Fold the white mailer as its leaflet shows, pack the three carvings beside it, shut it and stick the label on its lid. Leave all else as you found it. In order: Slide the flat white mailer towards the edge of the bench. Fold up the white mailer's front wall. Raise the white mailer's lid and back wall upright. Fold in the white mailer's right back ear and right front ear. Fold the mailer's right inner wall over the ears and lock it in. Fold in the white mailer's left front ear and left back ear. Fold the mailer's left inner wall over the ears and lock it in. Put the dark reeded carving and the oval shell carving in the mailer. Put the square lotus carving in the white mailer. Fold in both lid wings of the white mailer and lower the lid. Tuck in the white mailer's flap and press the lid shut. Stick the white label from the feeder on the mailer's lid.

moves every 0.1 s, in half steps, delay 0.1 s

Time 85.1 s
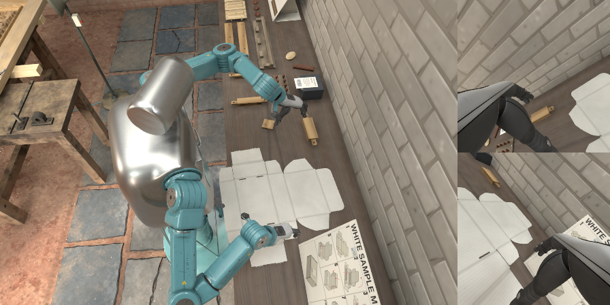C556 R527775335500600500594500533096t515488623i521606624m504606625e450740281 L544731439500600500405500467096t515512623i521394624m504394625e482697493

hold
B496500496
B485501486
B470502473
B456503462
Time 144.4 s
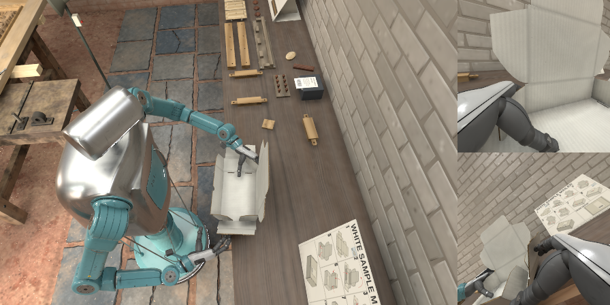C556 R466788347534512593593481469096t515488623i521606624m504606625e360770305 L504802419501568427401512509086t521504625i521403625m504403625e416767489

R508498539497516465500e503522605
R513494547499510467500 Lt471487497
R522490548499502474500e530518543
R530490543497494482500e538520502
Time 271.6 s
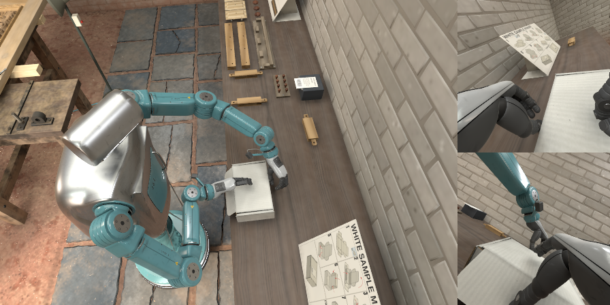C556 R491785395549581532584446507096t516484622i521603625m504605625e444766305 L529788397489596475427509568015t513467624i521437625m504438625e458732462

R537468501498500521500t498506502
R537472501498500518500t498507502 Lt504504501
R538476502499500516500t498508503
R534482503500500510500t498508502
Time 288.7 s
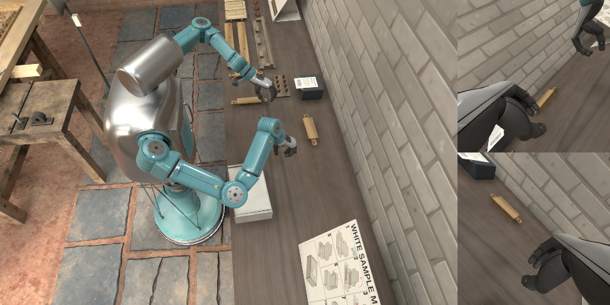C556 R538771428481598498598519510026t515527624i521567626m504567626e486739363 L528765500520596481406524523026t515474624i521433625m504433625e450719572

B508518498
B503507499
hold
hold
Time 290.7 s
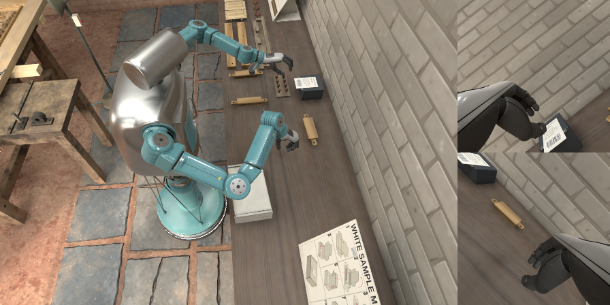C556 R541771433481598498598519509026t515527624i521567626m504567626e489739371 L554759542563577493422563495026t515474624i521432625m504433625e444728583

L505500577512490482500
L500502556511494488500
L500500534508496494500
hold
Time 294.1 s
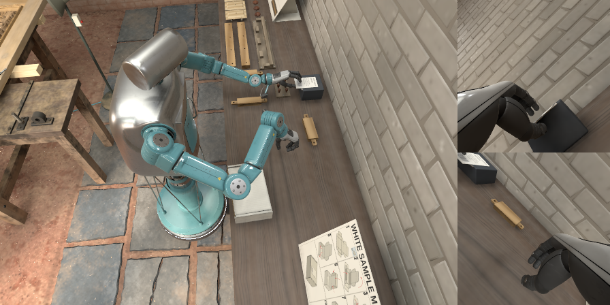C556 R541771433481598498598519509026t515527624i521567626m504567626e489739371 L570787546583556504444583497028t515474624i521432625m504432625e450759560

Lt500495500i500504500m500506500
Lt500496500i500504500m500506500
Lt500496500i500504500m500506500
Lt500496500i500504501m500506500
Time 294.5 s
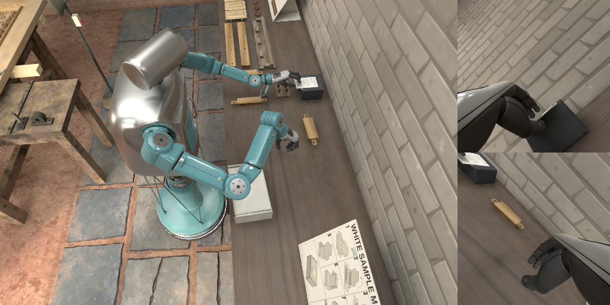C556 R541771433481598498598519509026t515527624i521567626m504567626e489739371 L570787546583556504444583497015t515468624i521437625m504440626e450759560

Lt500496500i500504500m500506500
Lt500495500i500505500m500506500
Lt500495500i500506500
Lt500494500i500505500m501501499
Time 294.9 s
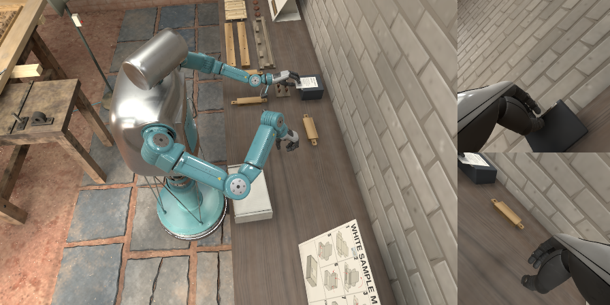C556 R541771433481598498598519509026t515527624i521567626m504567626e489739371 L570787546583556504444583497006t515465625i521442625m504446626e450759560

Lt500499500i500506500
Lt500496498i500502499m501505498
Lt500492497i500504498m500506498
Lt501487496i499505497m500506498
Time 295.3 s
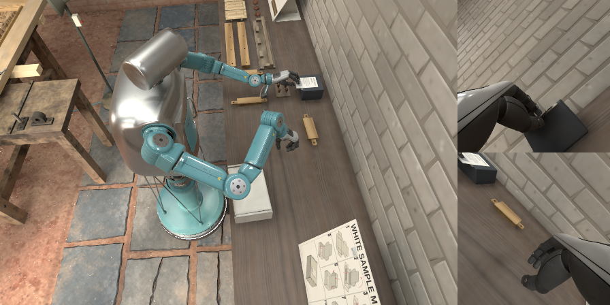C556 R541771433481598498598519509026t515527624i521567626m504567626e489739371 L570787546583556504444583497002t515464625i521447626m504446626e450759561

Lm500506498
Lm500507497
Lt501491497i500505498
hold
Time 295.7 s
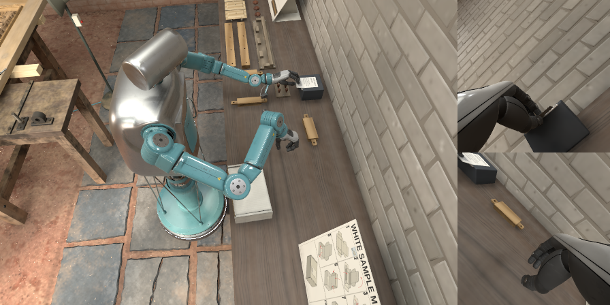C556 R541771433481598498598519509026t515527624i521567626m504567626e489739371 L570786546583555504445583497000t515460624i520447625m504446626e450759561

hold
L501496502
L501486502e500490510
L500476500
L498466501
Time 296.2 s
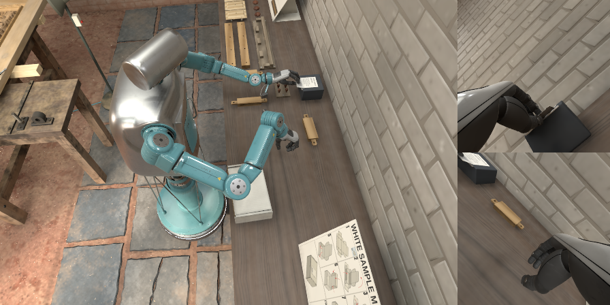C556 R541771433481598498598519509026t515527624i521567626m504567626e489739371 L570785546583556504444583497000t515460624i521448625m503448626e450759561

L494448502
L492428499
L488420494
L484428484e495460535
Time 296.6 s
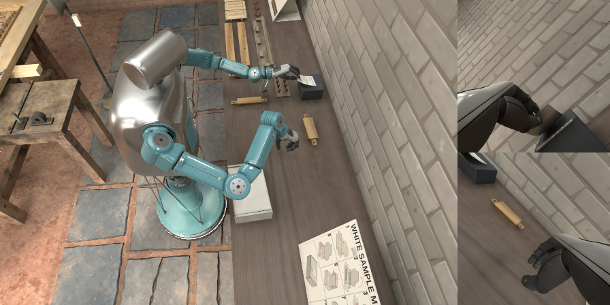C556 R541771433481598498598519509026t515527624i521567626m504567626e489739371 L569774546583556504444583497000t515459624i521447625m504449625e448755566

L475452457500502497500e495476521
L464476428500504497500
L457494411500504497500
L456496406499504496500
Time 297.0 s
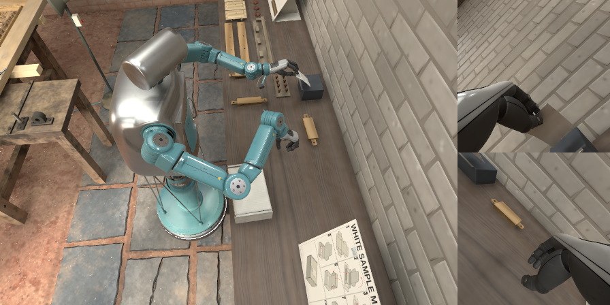C556 R541771433481598498598519509026t515527624i521567626m504567626e489739371 L564763537584555503445584498000t515459624i521447625m504449625e447750571

L456498406499504496500e498526480
L454498407499504496500e503526476
L454498407499504496500e504530471
L455498405499504496500e505534465
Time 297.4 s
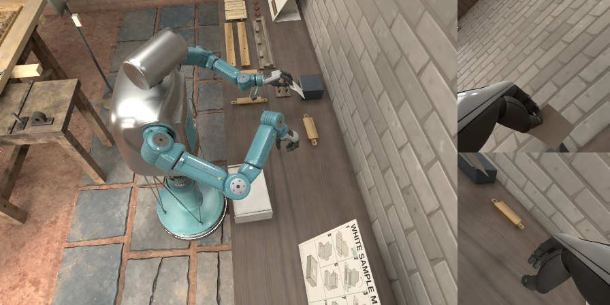C556 R541771433481598498598519509026t515527624i521567626m504567626e489739371 L554763518585552501448585499000t515459624i521447625m504449625e446755566

L456496406500504497500
L456496406500504497500
L456498406499504496500
L455498405499504496500e505536445
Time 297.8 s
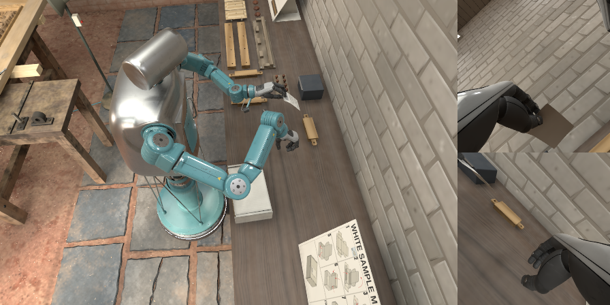C556 R541771433481598498598519509026t515527624i521567626m504567626e489739371 L545762498586550499450586500000t515459624i521447625m504449625e447763558

L453496406500504497500e509532443
L456496406500504497500e505532438
L456498406499504496500e502532433
L456498406499504496500e501528431
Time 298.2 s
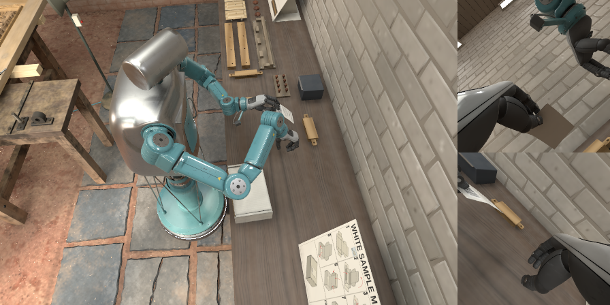C556 R541771433481598498598519509026t515527624i521567626m504567626e489739371 L535761478588548497452588501000t515459624i521447625m504449625e449770545

L458498412500504497500e500524434
L464498425500504497500
L478498454
hold
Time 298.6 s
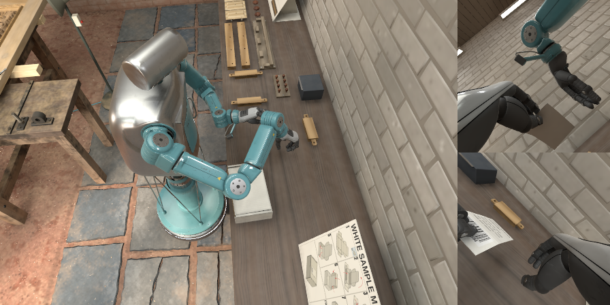C556 R541771433481598498598519509026t515527624i521567626m504567626e489739371 L526760459589546494455589503000t515459624i521447625m504449625e448776531

L499500498
hold
B500499500
B498495501
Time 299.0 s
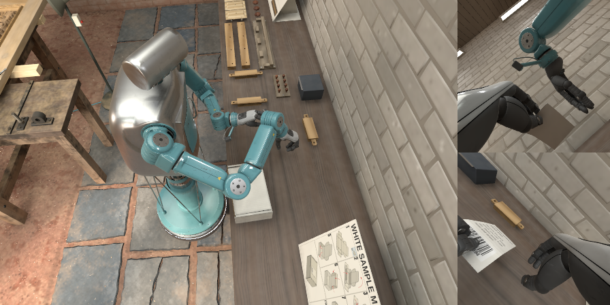C556 R541771433481598498598519509026t515527624i521567626m504567626e489739371 L525760457589545494455589503000t515459624i521447625m504449625e448776529

B493487503
B489477506
L498498497 B485467508
B481459509
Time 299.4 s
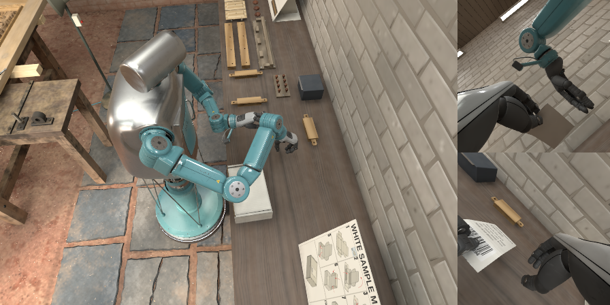C556 R539771429481598498598519510026t515527624i521567626m504567626e488739366 L523760453589545495455589502000t515459624i521447625m504449625e445776525

B478452511
B476447512
B474443513
Li499505498m501503498 B473440514
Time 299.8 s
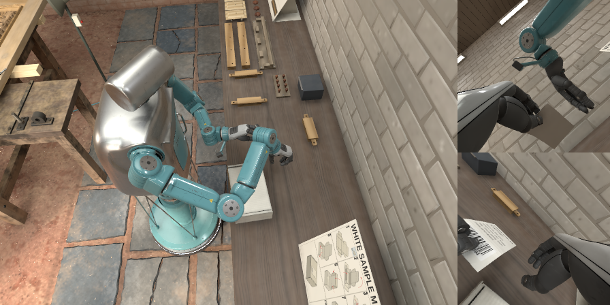C556 R531771412481598497597519513026t515527624i521567626m504567626e482739348 L515760436589545497455589501000t515459624i521447625m504449625e435776505

B473439514
B473440514
B474443513
B476447512
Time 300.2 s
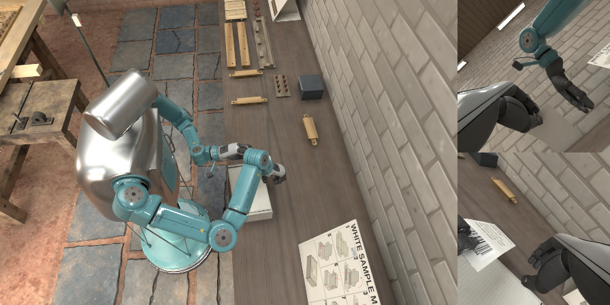C556 R522771390481598497597519517026t515527624i521567626m504567626e476739324 L505760413589545501455589499000t515459624i520447625m504449625e422776479

B478452511
B481459510
B485467508
B489476506
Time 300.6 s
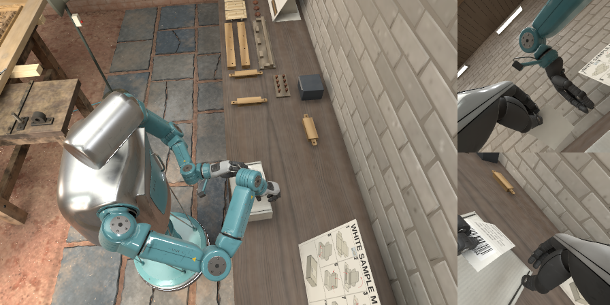C556 R516771372481598496596519521026t515527624i521567626m504567626e472739305 L497760395589545505455589498000t515459624i520447625m504449625e412776457

B493485504
B497494501
hold
hold
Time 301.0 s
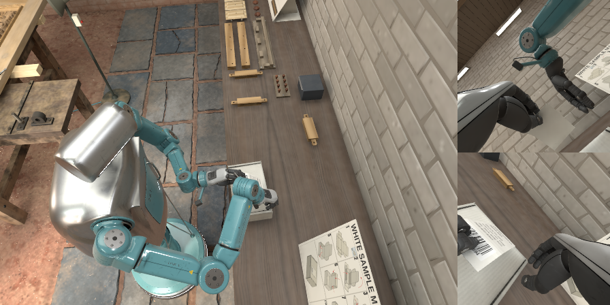C556 R514771366481598496596519522026t515527624i521567626m504567626e471739298 L495760388589545506455589497000t515459624i520447625m504449625e409776450

hold
hold
hold
hold
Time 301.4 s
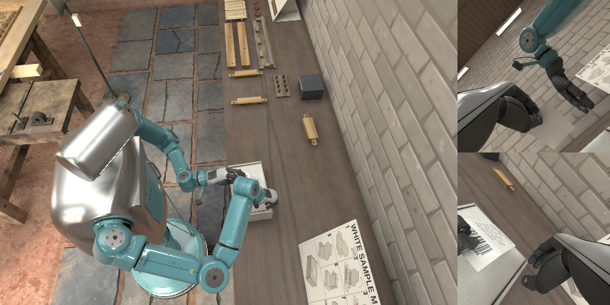C556 R514771366481598496596519522026t515527624i521567626m504567626e471739298 L495760389589545505455589497000t515459624i520447625m504449625e409776450

L499516506
L500532510
L499542513
R498500504 L499544513
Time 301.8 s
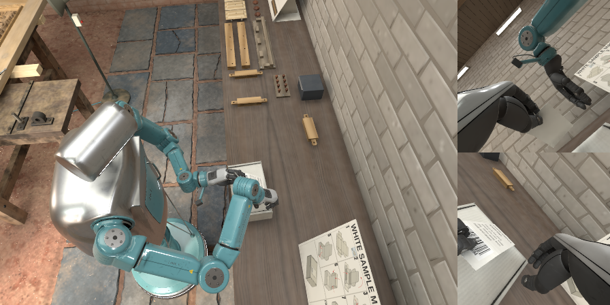C556 R514771366481598496596519522026t515527624i521567626m504567626e471739298 L495763390589545505455589497000t515459624i520447625m504449625e408776451

R494504523500502503500 L494540509
R489510544499504506500 L492536506
R487514561499506506500 L490532502
R486514566499506506500 L487528499
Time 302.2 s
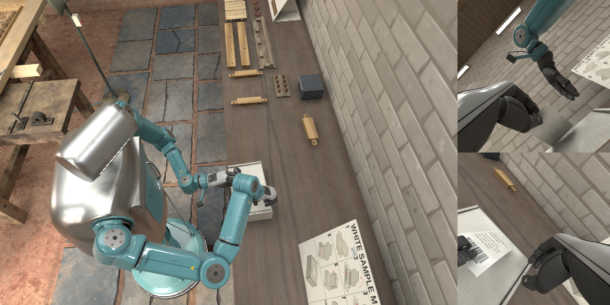C556 R512772371479598496596521520026t515527624i521567626m504567626e471739303 L494772392589545505455589497000t515459624i520447625m504449625e405777453

R484514568499506506500 L486528498
R486514566499506506500 L487528499e495500503
R486514564499506506500 L490526500
R487516555499506506500 L494522499
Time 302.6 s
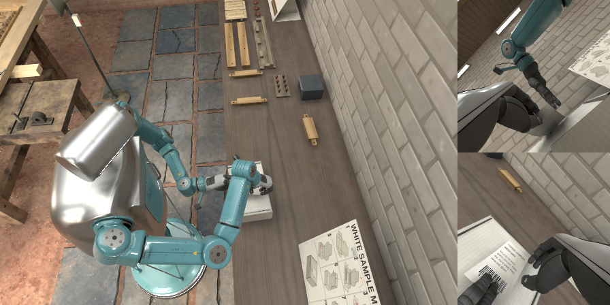C556 R509775385475597496595526516026t515527624i521567626m504567626e472739317 L491778391589545505455589497000t515459624i520447625m504449625e402778453

R491522536500504503500 L493520497
R496526515 L494516499
R500526503
R500524500
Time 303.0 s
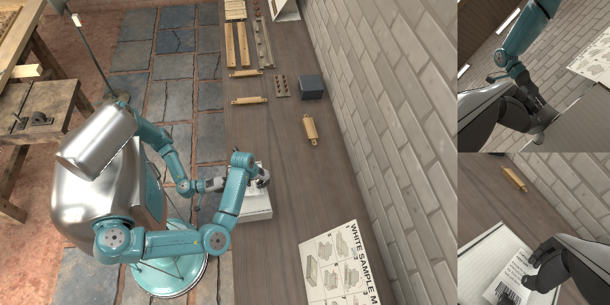C556 R507779393472596496595528513026t515527624i521567626m504567626e471740325 L490782391589545505455589497000t515459624i520447625m504449625e401778453

R500518500
R500512500 L500500500
R500510500
R500510500
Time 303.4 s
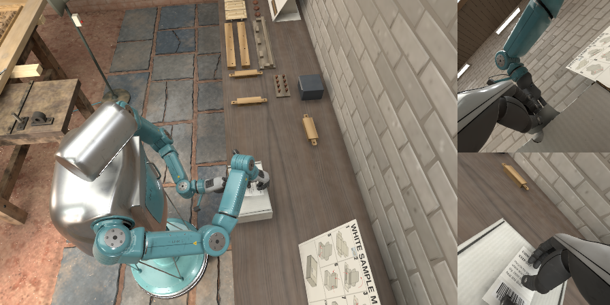C556 R507783393472596496595528513025t515527624i521567625m504567626e470742325 L490782391589545505455589497000t515459624i520447625m504448625e401778453

Rm500501500
Ri501502501
Ri501503501
Rm500502500
